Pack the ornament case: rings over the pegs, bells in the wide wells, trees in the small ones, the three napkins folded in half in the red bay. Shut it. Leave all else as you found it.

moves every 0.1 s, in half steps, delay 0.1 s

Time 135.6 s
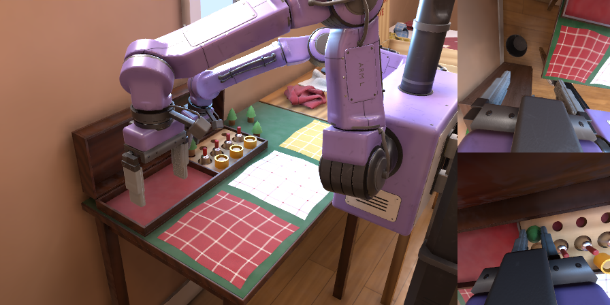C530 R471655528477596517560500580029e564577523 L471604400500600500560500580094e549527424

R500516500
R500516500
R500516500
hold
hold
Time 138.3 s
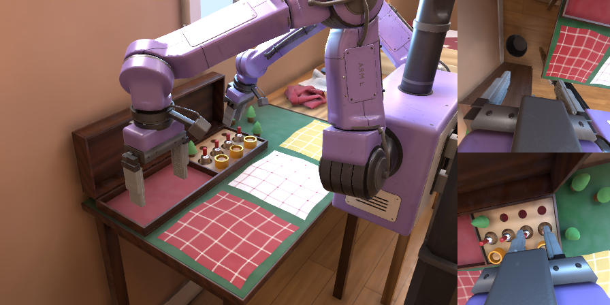C530 R507645553474594520560500580040e592548541 L471604400500600500560500580094e549527423

R583502560
R575504555e561486530
R566510548e549494529
R549526537e528502523
R530540523e503508512
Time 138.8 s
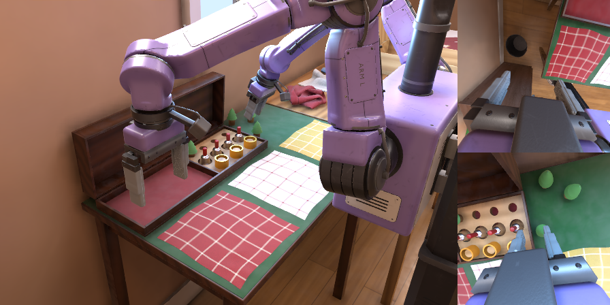C530 R522647565473594520560500580040e604545547 L471604400500600500560500580094e549527423

R515548511e484512504
R504546502e478512500
R502538500e478512498
R500530500e482510498
R500524500e486508499
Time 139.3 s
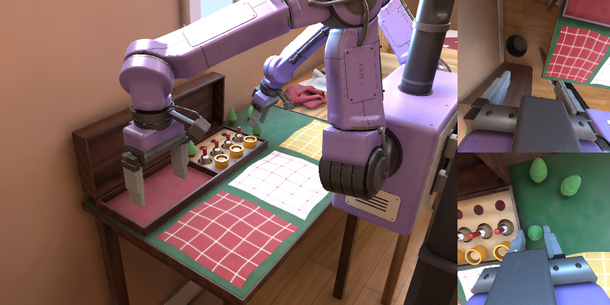C530 R524656566473594520560500580040e600547547 L471604400500600500560500580094e549527424

R500520500e488506499
R500516500e490504499
R500514500e490504499
R500510500e494504499
Re496502500
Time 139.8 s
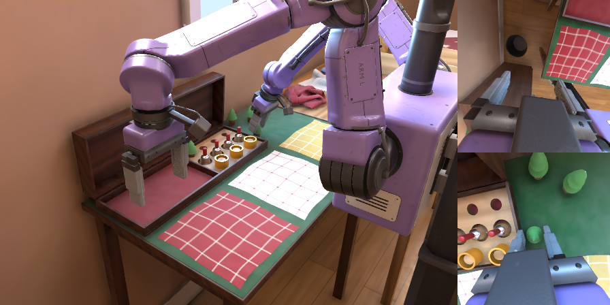C530 R524660566473594520560500580040e598549547 L471604400500600500560500580094e549527424

hold
hold
hold
R500500500500500500497
hold
R500500500500500500497
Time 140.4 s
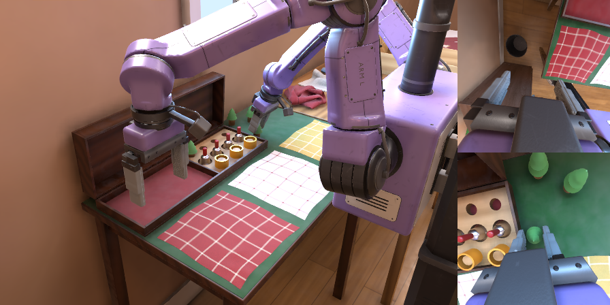C530 R524660566473594520560500580037e598549547 L471604400500600500560500580094e549527424

hold
R500500500500500500497
hold
R500500500500500500497
hold
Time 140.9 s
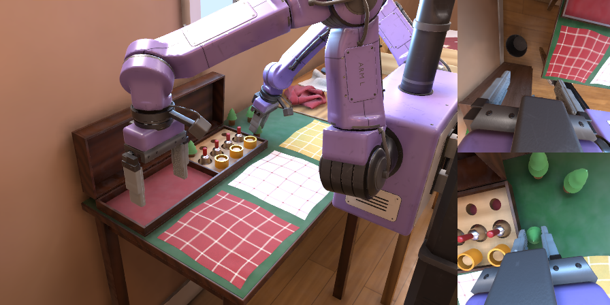C530 R524660566473594520560500580030e598549547 L471604400500600500560500580094e549527424

R500502500500500500497
hold
R500502500500500500497
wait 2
R500488500
R500474500
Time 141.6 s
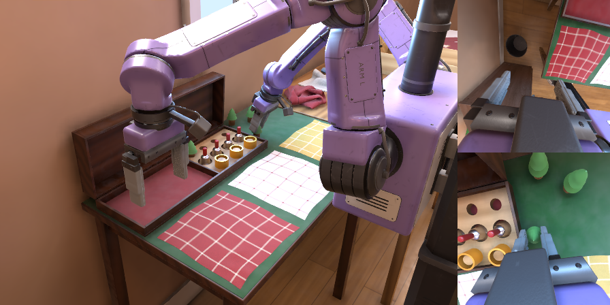C530 R524660566473594521560500580029e598548547 L471604400500600500560500580094e549527424

R500454500
R500442498
R498426498e544478502
R492422495e540480500
R469432483e515488493
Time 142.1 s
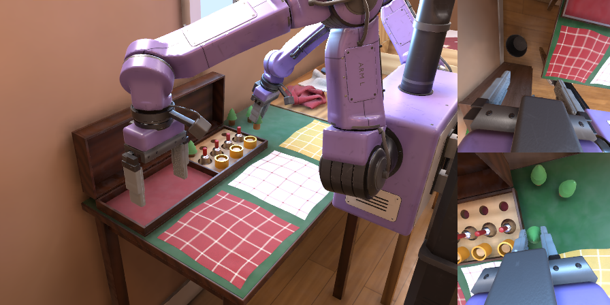C530 R524648566473594520560500580029e603545547 L471604400500600500560500580094e549527424

R447452471e481498486
R428474459
R418490452
R414498450
R414500450498500500500
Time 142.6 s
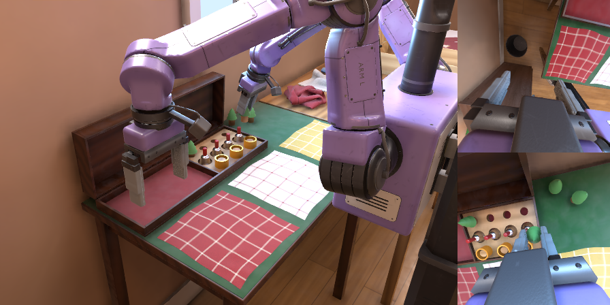C530 R509640558474594521560500580029e596546542 L471604400500600500560500580094e549527424

R414500450
R414500450498500500500
R416500450e436542472
R418500452e440546472
R424502455500498500500
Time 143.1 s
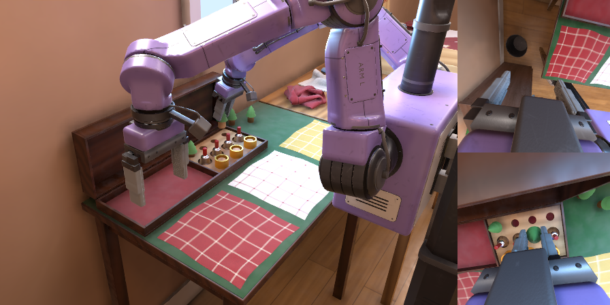C530 R491640547474595520561500580029e582554536 L471604400500600500560500580094e549527424

R432508459
R447522469500500500500
R462538478
R479546488
R490548495
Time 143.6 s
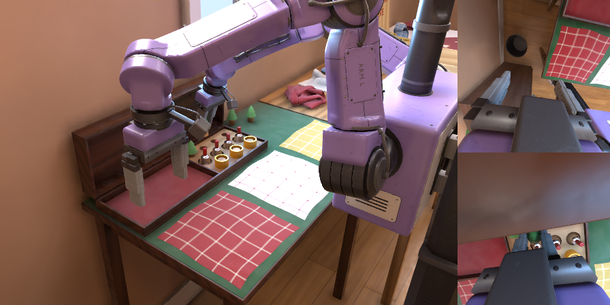C530 R480646540475595519560500580029e572564531 L471604399500600500560500580094e549527424

R498542500
R500536500
R500526500
R502520500
R502512500
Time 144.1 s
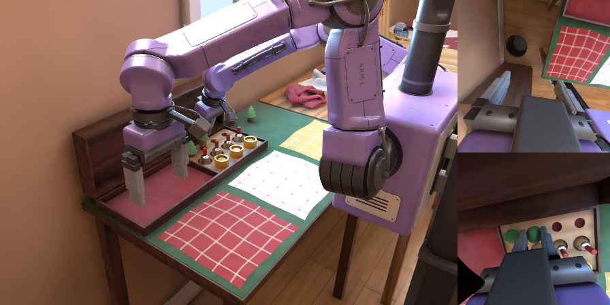C530 R480653540475595520560500580029e571567530 L471604400500600500560500580094e549527424

hold
hold
R500500500
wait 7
R500504500
R500510502
R500514502
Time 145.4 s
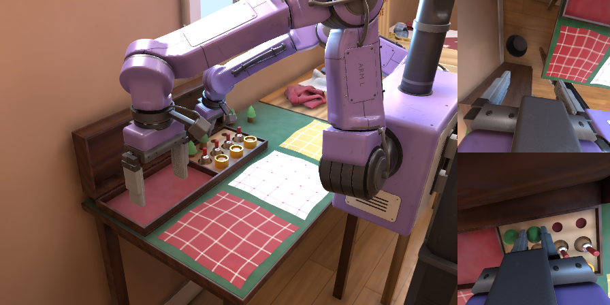C530 R480654540474595519560500580029e570568530 L471604400500600500560500580094e549527423

R500516500
R500516500
R500514500
R500510500
hold
